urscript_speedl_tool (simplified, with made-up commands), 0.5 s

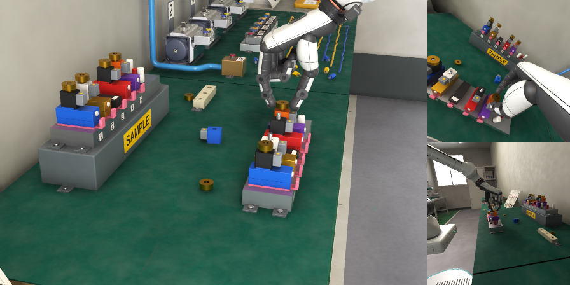R 150 398 1092, -2 100 -2, -97 -1 25, 14, tips 22 42 177, 22 90 178, 9 63 98, -14 59 88, -31 58 79. Base. Camera 517, 1 41 91, 100 -2 0

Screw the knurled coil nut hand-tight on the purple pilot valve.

speedl(in_tool([0.000, 0.000, 0.000, 0.00, 0.00, 0.00]), a=5)
rq_move(255)
set_thumb([-0.034, 0.025, -0.002])
set_index([0.033, -0.024, -0.002])
set_middle([0.000, 0.000, 0.000])
set_ring([0.000, 0.000, 0.000])
set_little([0.000, 0.000, 0.000])
set_base([0.000, 0.000, 0.000])
